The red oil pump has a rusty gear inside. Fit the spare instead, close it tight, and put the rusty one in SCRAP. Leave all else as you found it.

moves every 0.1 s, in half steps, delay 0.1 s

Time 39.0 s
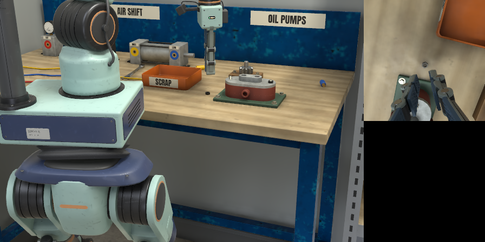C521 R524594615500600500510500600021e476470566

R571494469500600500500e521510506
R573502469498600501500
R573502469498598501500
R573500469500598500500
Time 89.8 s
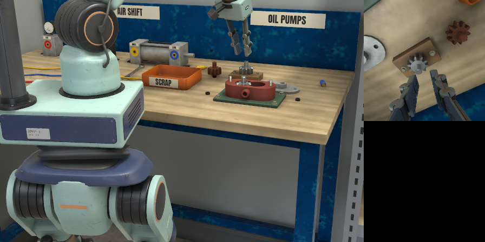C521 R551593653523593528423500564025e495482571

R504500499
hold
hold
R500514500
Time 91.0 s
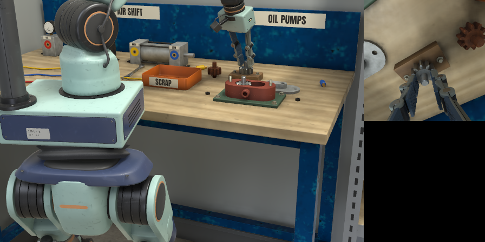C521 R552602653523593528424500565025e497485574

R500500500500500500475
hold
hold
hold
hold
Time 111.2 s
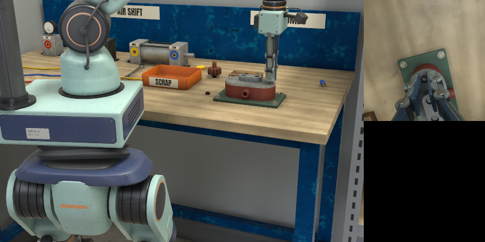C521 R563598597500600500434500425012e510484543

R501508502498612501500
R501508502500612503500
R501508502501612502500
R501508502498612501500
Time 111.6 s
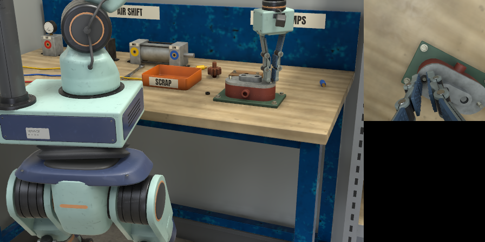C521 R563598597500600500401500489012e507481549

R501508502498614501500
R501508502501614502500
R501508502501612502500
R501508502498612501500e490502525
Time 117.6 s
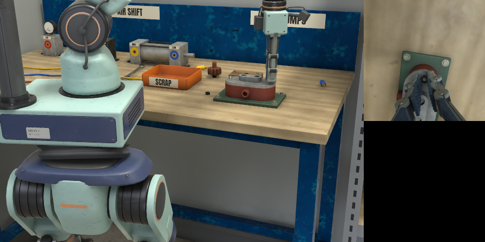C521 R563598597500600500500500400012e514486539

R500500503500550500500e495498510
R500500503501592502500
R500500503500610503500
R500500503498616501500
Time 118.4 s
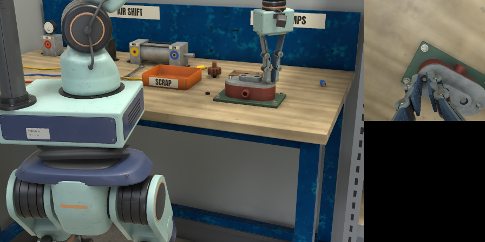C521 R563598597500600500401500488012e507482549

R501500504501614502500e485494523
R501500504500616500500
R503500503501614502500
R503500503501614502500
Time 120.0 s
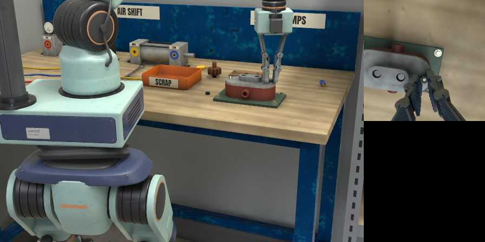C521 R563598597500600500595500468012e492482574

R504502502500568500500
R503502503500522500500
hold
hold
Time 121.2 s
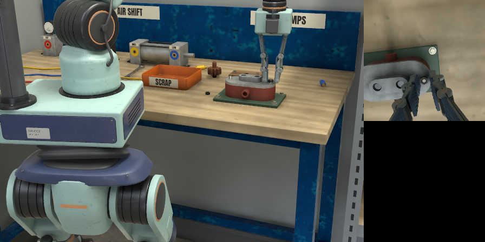C521 R563599598500600500600500495019e493482573

R500498500502386499500
R500498500500384500500
R500500500500386500500
R500500500500386500500e518496466
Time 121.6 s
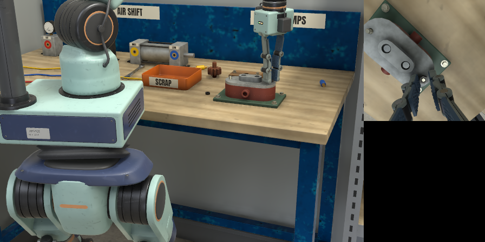C521 R563599598500600500559500581019e497481567

R500500500500388500500
R500500500502386499500
R500500500502384499500
R500498500500386500500
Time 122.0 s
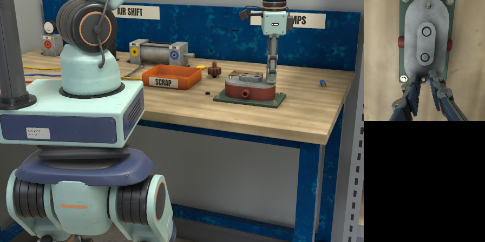C521 R563598598500600500477500597019e500480560

R500500500499386498500
R500502500502386499500
R500500500500386500500
R500500500500386500500e520506468
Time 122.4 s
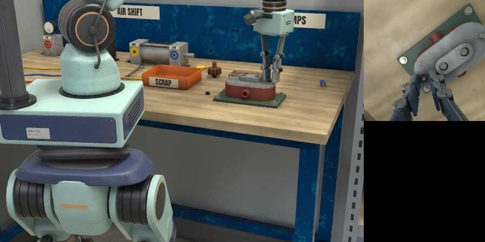C521 R563598597500600500416500555019e504481554

R498500501502384499500
R499500498502386499500
R500500500499386498500
R500500500499386498500
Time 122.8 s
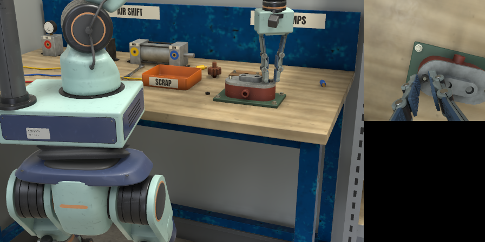C521 R563598598500600500408500460019e508482548

R500500500500384500500
R499500498500386500500e522514468
R500500500502386499500
R500500500502386499500
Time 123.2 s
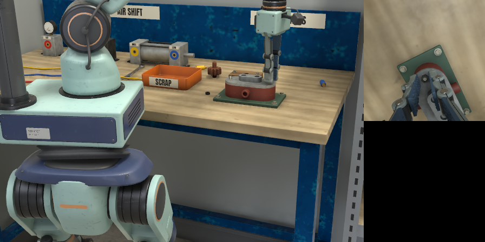C521 R563598597500600500471500404019e512485541

R500500500500414500500
R498500501500456500500
hold
hold
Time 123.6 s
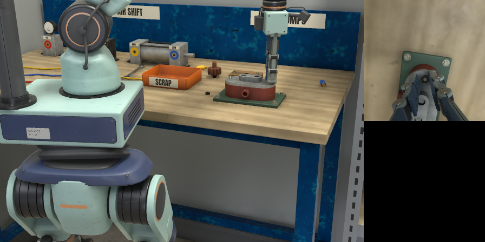C521 R563598598500600500501500400019e514487538

hold
R500500500500502500481
hold
hold
hold
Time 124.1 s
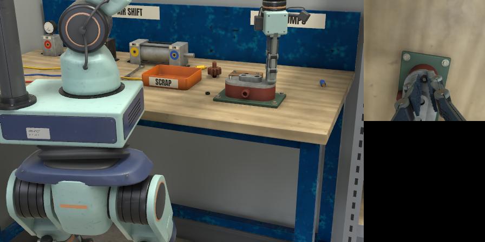C521 R563598597500600500500500400013e514487538

hold
hold
R500500503500526500500
R500500503500572500500
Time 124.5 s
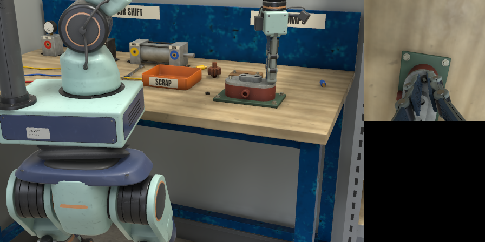C521 R563599597500600500498500400012e514486539

R500500503500604500500
R500500503501614502500
R500500503501616502500e484490524
R501500504498616501500
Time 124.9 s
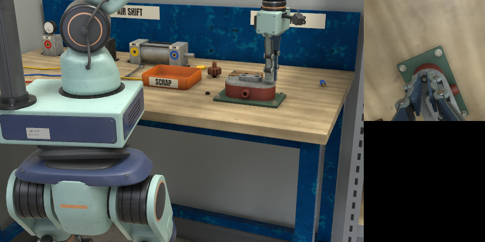C521 R563598597500600500429500429012e510483545

R501500504498616501500
R501502504501616502500
R501502504501616502500
R503502503500616500500
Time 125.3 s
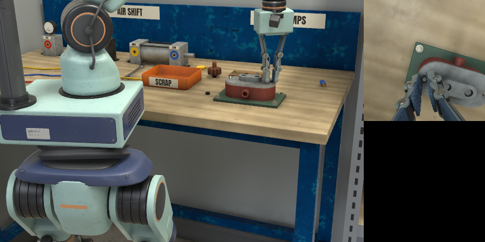C521 R563598597500600500402500520012e505481551

R503502503500616500500
R503502503501616502500e488498523
R503502503501616502500
R503502503501616502500
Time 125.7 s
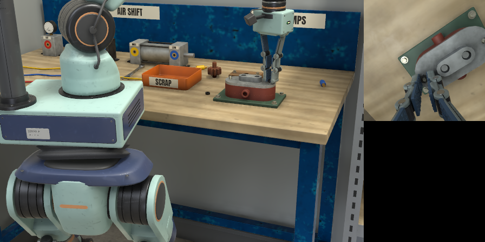C521 R563598597500600500443500582012e502480557

R503502503500614500500
R503502503500616500500
R503502503501616502500
R503502503501616502500e488504523
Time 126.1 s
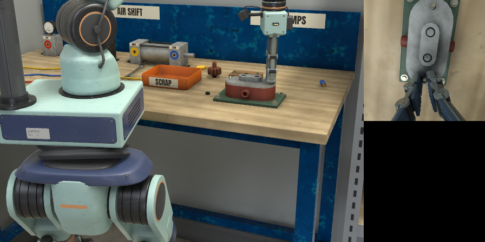C521 R563598597500600500536500593012e498480564

R503502503500616500500
R503502503500618500500
R503502503500616500500
R503502503500616500500
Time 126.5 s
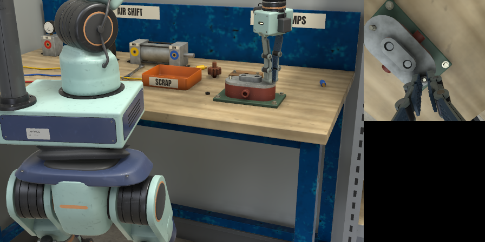C521 R563598597500600500591500542012e495481570

R503502503500614500500
R503502503500618500500
R504502502500590500500e493506519
R504502502500542500500
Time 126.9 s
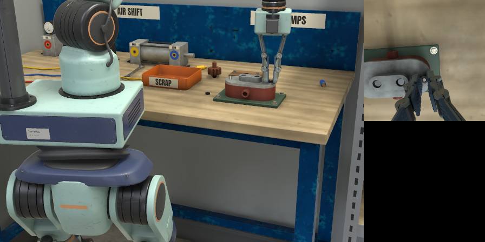C521 R563598597500600500589500455012e491483575

hold
hold
R503502503500500500510
R503502503500500500507
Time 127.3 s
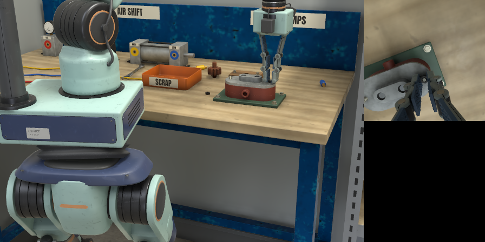C521 R563598597500600500587500450012e492483576

hold
hold
R500500497500492500500
R500500497500452500500
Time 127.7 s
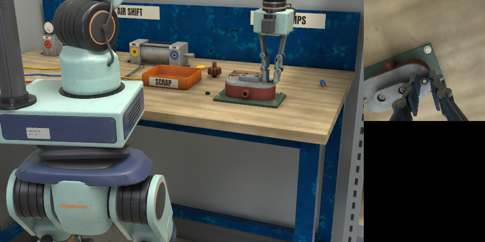C521 R563599598500600500588500453019e492483575

R500500500500410500500
R500500500500390500500
R500500500502384499500
R500498500502384499500
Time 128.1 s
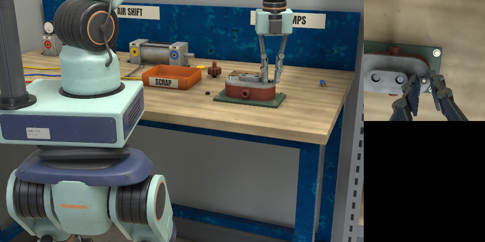C521 R563599598500600500599500516019e495481570

R500498500500384500500
R500500500500384500500
R500500500500388500500
R500500500502388499500
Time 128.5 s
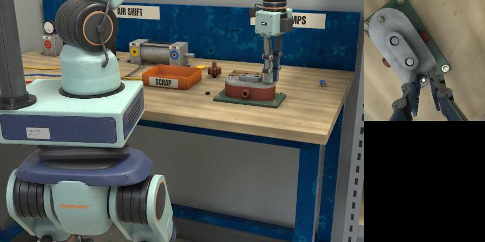C521 R563599597500600500550500587019e498481564

R500500503502386499500e518498466
R500500500499386498500
R500500500499388498500
R498500501500384500500
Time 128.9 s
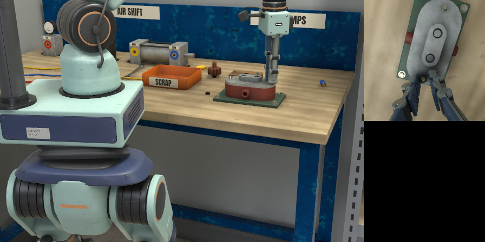C521 R563599598500600500457501590019e502480558

R499500498500386500500
R502500499500386500500
R500500500500384500500
R500500500502386499500e521508466
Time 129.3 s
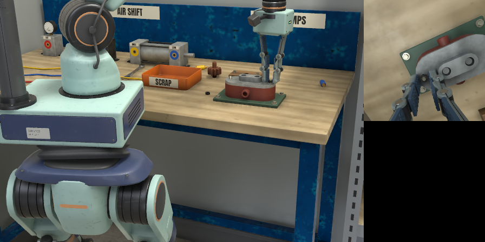C521 R563599598500600500403500525019e505481552

R499500498502386499500
R500500500500384500500
R498500501500384500500
R500502500502386499500
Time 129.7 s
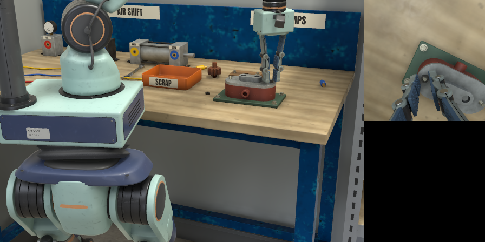C521 R563599598500600500413500450019e510483545

R499500498502388499500
R500500500499386498500
R500500500499394498500
R500500500502434499500e515512477
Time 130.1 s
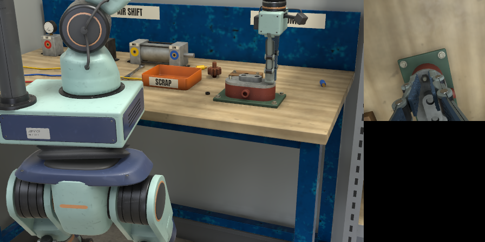C521 R563599598500600499490499400019e513486540

R500500500
R500500500500498500500
hold
R500500500500500500481
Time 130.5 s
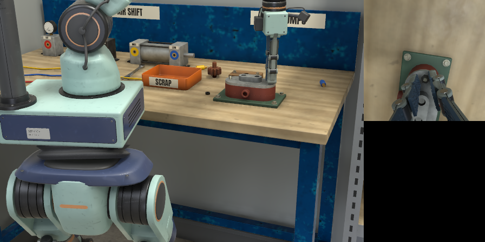C521 R563599598500600500500500400019e514487538

hold
hold
hold
hold
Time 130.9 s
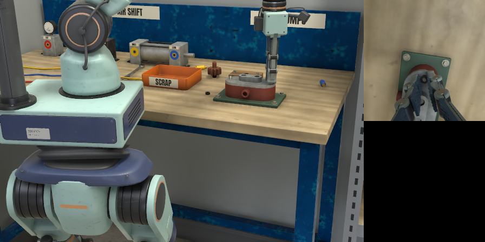C521 R563599597500600500500500400012e514487538

hold
R500500503500508500500
R500500503500548500500
R500500503501592502500
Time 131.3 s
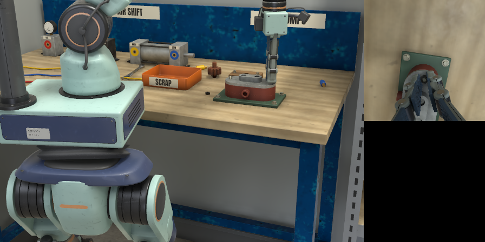C521 R563599597500600500493500400012e514486539

R500500503501610502500
R500500503500616500500
R501500504498616501500
R501500504498616501500
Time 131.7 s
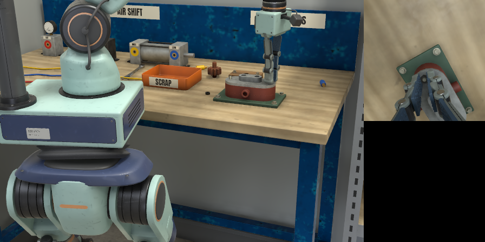C521 R563599597500600500422500437012e509483546

R501500504500616500500e485492526
R501500504500616500500
R501500504501616502500
R501500504501614502500
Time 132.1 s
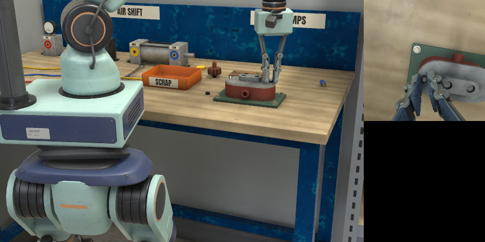C521 R563599597500600500402500520012e505481552

R503500503500614500500
R503500503500616500500
R503502503501616502500
R503502503501618502500
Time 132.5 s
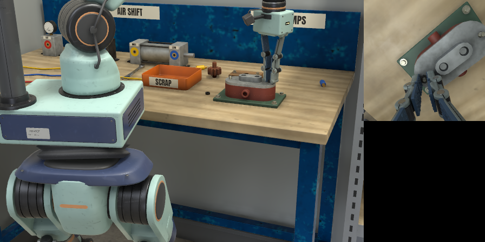C521 R563599597500600500452500588012e501480558

R503502503500616500500
R503502503500616500500e487502524
R503502503500614500500
R503502503500614500500
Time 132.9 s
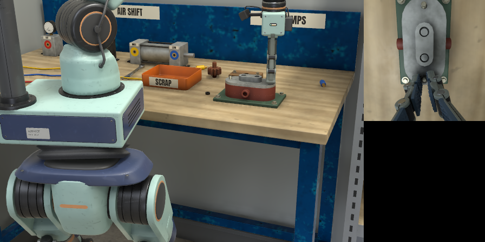C521 R563599597500600500536500593012e498480564

R503502503501616502500
R503502503501616502500
R503502503500616500500
R503502503500616500500
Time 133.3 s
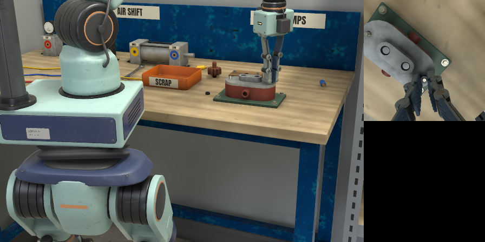C521 R563599597500600500595500532012e494481571

R503502503498616501500
R504502502498608501500e490508525
R503502503500568500500
hold
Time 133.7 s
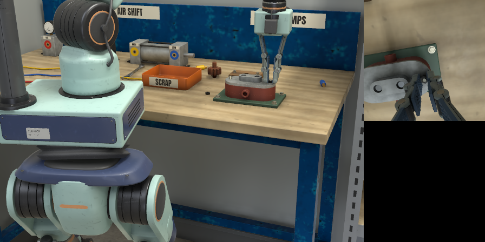C521 R563599597500600500589500454012e492483576

hold
hold
R504502502502500499510
R504502502502500499507
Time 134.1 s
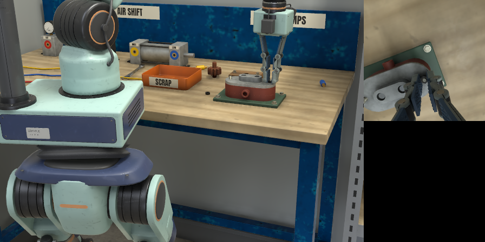C521 R563599598500600500587500450013e492483576

hold
hold
R497500500500474500500
R497500500500428500500
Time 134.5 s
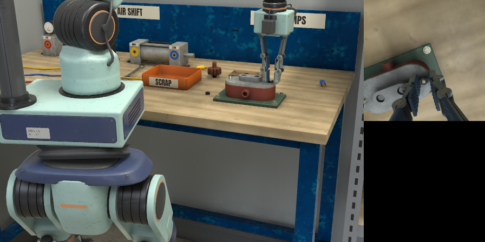C521 R563599598500600500590500457019e492483575

R499500498499396498500
R502500499499388498500
R500498500500384500500
R500498500500386500500
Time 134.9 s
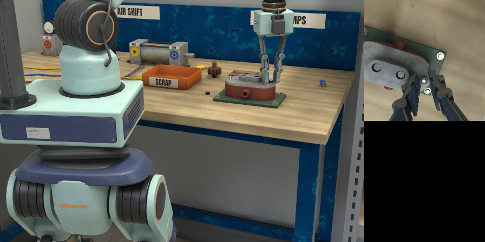C521 R563599598500600500593500537019e495481569

R500500500500386500500
R500502500500384500500
R500500500502386499500
R500498500502386499500
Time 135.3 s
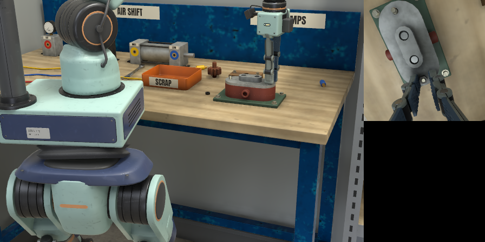C521 R563599598500600500531500595019e499480563

R500498500500386500500e520502468
R500500500500386500500
R500500500500386500500
R498500501500386500500
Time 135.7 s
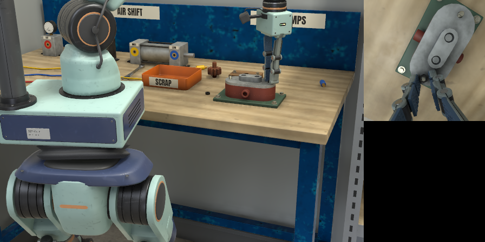C521 R563599598500600500438500578019e502481557

R500500500502386499500
R500500500502388499500
R500500500499386498500
R500502500499384498500e522508468
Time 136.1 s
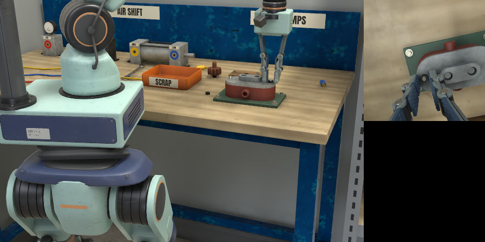C521 R563599598500600500401500514019e506482551

R500502500500386500500
R500500500502386499500
R498500501502386499500
R500500500500388500500
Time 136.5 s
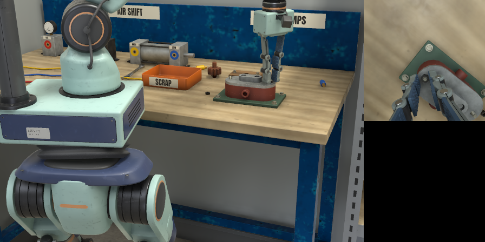C521 R563599598500600500433500425019e510484544

R500500500500388500500
R500500500502384499500
R500498500502410499500
R500500500500458500500
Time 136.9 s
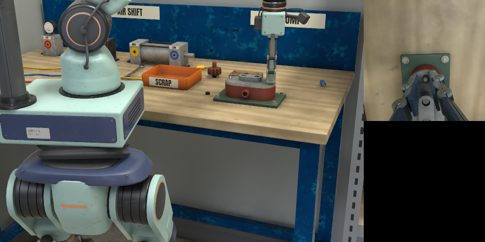C521 R563599598500600500499500400019e514487539

hold
hold
hold
R500500500500502500481
hold
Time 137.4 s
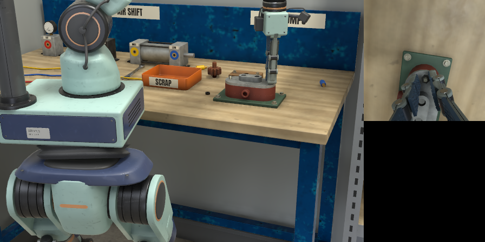C521 R563599598500600500500500400018e514487539

R500500500500500500500
hold
hold
hold
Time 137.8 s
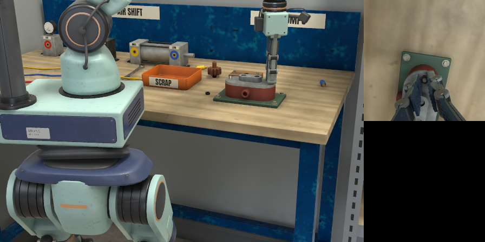C521 R563599597500600500500500400012e514487539

hold
hold
R500498503500524500500
R500498503500568500500e489492512
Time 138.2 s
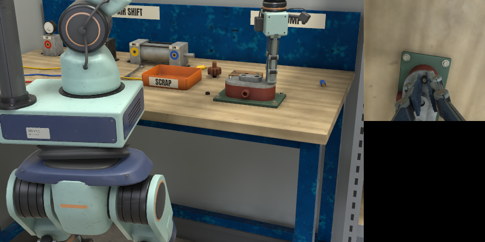C521 R563599597500600500493500400012e514486539

R500500503500598500500
R500500503500608500500
R500500503501610502500
R501500504501610502500
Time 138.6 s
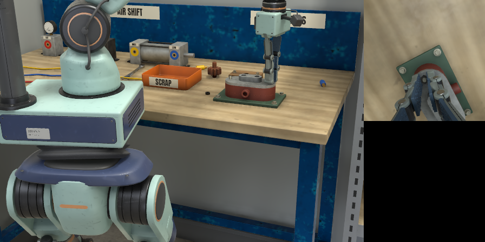C521 R563599597500600500425500434012e510484544

R501500504498608501500
R501500504498608501500
R501500504501608502500
R501500504501610502500e487494522
